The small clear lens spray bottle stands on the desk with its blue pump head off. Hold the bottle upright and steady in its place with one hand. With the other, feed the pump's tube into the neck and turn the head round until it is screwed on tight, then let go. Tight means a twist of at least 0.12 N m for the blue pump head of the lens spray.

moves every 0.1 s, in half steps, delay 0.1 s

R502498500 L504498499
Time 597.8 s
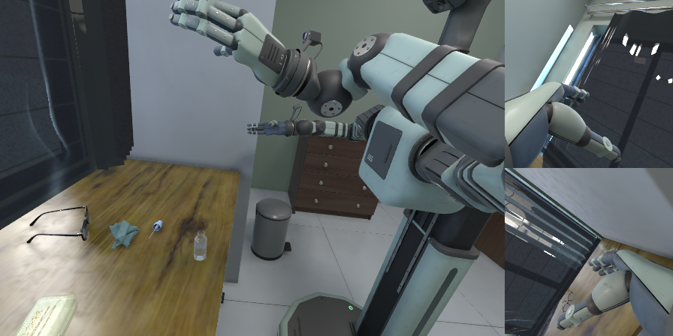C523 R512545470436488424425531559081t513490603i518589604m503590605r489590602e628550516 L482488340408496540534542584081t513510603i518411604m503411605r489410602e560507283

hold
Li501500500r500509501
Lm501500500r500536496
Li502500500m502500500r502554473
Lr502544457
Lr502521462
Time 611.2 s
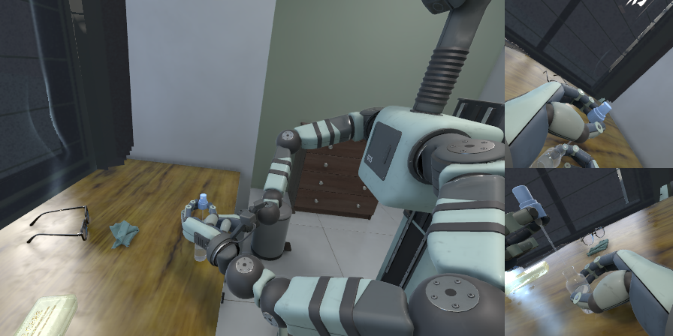C523 R482601366455524414412500547024t513520605i520557605m505556605r491534553e541553451 L481575366493493599600498507017t513476604i520446605m506446605r491464547e558547285

Rr500500498 L502532501
L500538502
Rr500501498 L500540502
L502540501e498530517
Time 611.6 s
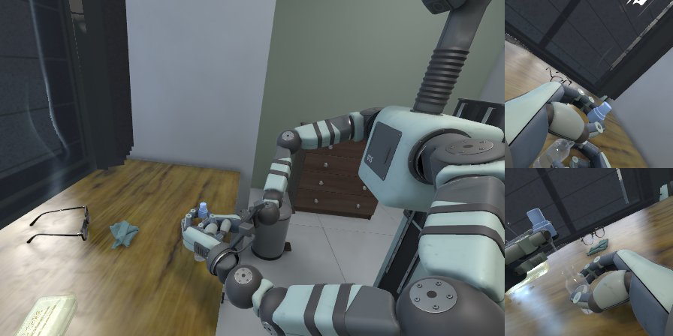C523 R482601366455524414412500547024t513520605i520557606m506556605r491534550e541553451 L481582366493493600600498506017t513476604i520446605m506446605r491464547e556550287

L502536501e500530516
Rr500501498 L502528501
L502518501
L502510501500500498500
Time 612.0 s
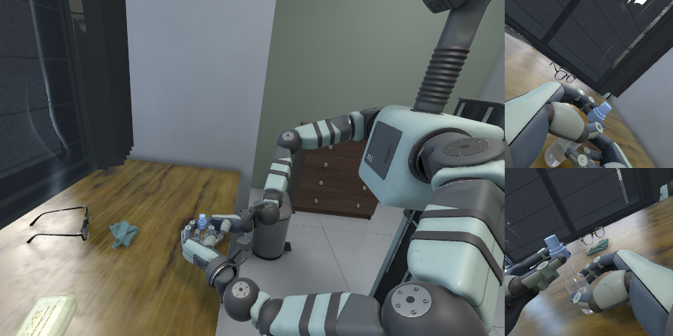C523 R482601366455524414412500547024t513520605i520557606m506556605r491535548e541553451 L481589366493492599600498507017t513476604i520446605m506446605r491464547e556556290

hold
hold
hold
L502502501503500503500
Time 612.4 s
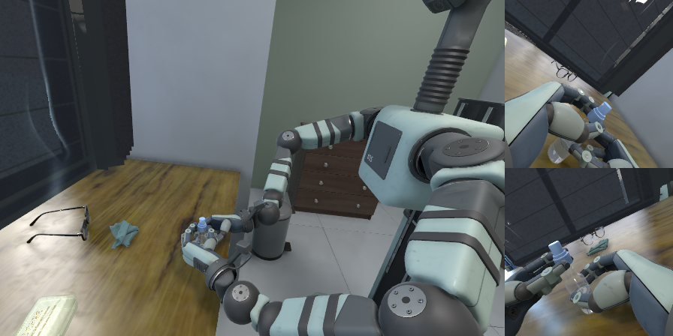C523 R482601366455524414412500547024t513520605i520557606m506556605r491535547e541553451 L481591366493493599600497507017t513476604i520446605m506446605r491464547e556556290

L504508499506500507500
L504508499506500507500
L502506500
L502506501
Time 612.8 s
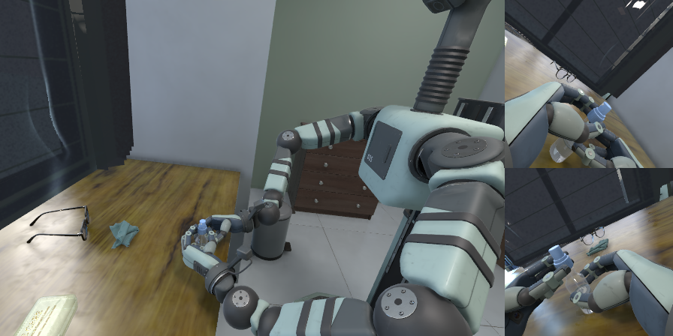C523 R482601366455524414412500547024t513520605i520557606m506556605r491535547e541553451 L481592365494489599600500506017t513476604i520446605m506446605r491464547e556559292

L502506501t500489497m499507497
L500508502
L500508502
hold
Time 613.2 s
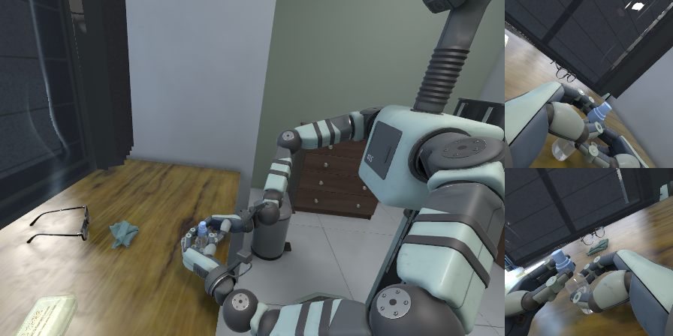C523 R482601366455524414412500547024t513520605i520557606m506556605r491535547e541553451 L481594365494489599600501507017t512476604i520446605m505447605r491464547e556561293

hold
Lt501488496
Li499506498
Rt501518495i498490497m499492497r500501500 L502498501t501491498i499505499m500505498
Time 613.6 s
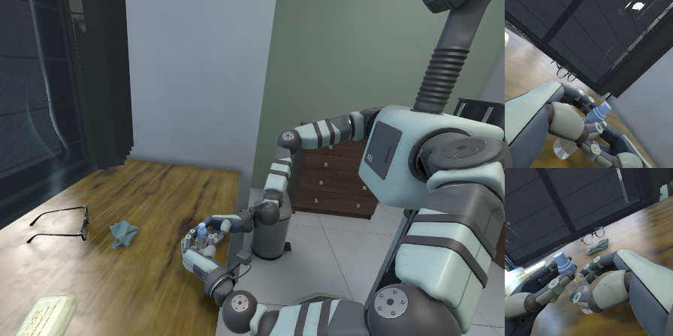C523 R482601366455524414412500547024t513520605i520557606m506556605r491535547e541553451 L481595365494489599600500506017t512476604i520446605m505447605r491464547e556561294

Rt502528490i498485495m499487495 Lt500497500i500502500m500502500
Rt503531487i497483494m499486493 L502496501t500501500i500499500m500499500
Rt503532487i497482494m499485494
R500500502 Lt500501500i500499500
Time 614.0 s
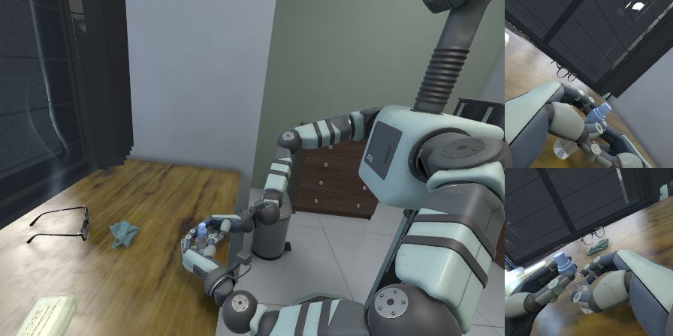C523 R482601366455524414412500547022t513521604i520556605m505555605r491536547e541553451 L481595365494489599600500507019t512477604i520446606m505446605r491464547e556561294

Li500499500m500499500
Ri499482494 L502498501498498500500t500503500i500497500m500497500
L502496501494496500500t500506500i500492500m500493500r500501502
L502494501485492498500t501509500i500490500m500490500r500501504
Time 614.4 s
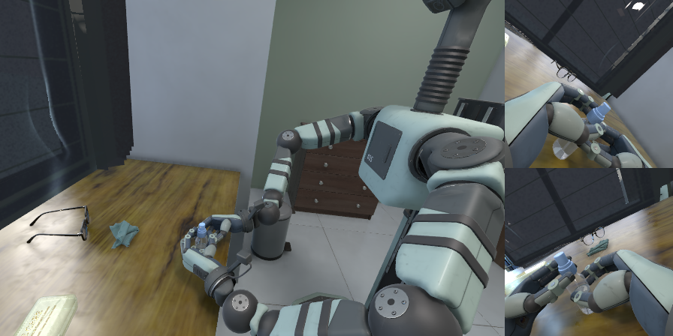C523 R482601366455524414412500547021t513521604i519556605m504555605r491536547e541553451 L481595365493489599600501507022t512478604i520443605m505444605r491464547e556561293

L502490501477488498500t501508500r500501504
L504490501470484495500r500501505
R502502501t502530488i497483494m500487494 L505490503466482494500r500501505
R502504501 L505490503464482495500
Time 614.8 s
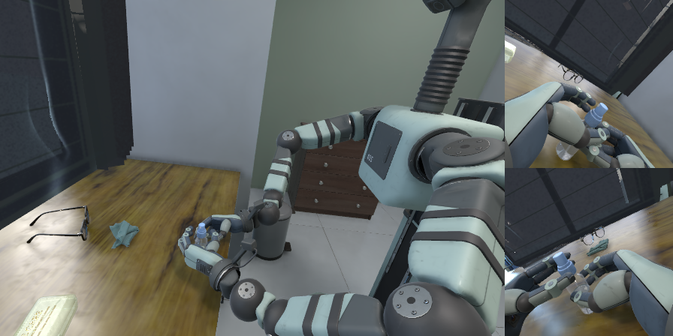C523 R482601366455524414412500547021t513521605i521556606m504554605r491536547e541553451 L481594365485504599599500515040t513487604i520434605m505434605r491465551e557554288

L505490503465482492500
L503490503465482490500r500500501
L503492503465482490500
L503492503467482490500
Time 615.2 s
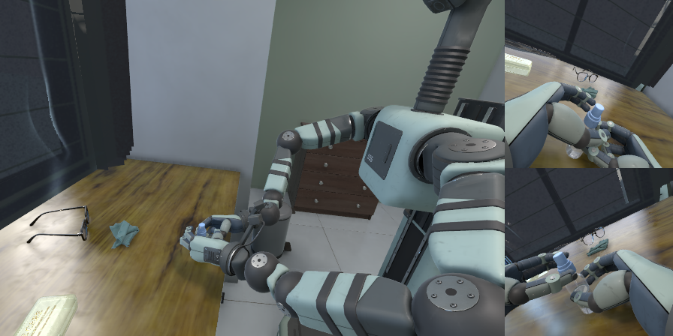C523 R482601366454524414412500547021t513521605i520556606m505555605r491536547e541553451 L482593366473531591596500528042t513488604i520433605m505434605r491466555e558545284

L503492503468482487500
L501490506467482485500
L501492506467480485500e477482514
L501494506467480484500
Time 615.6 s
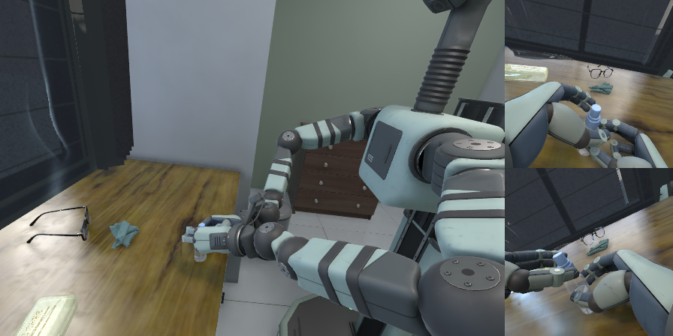C523 R482601366454524414412500547021t513521605i520556606m505555605r491536547e541553451 L482592366467551579592500539042t513488604i520433605m505434605r491466555e556539284

L502496508468482481500
L501494506468482481500
L501496506468482481500e432464573
L501496504468482479500
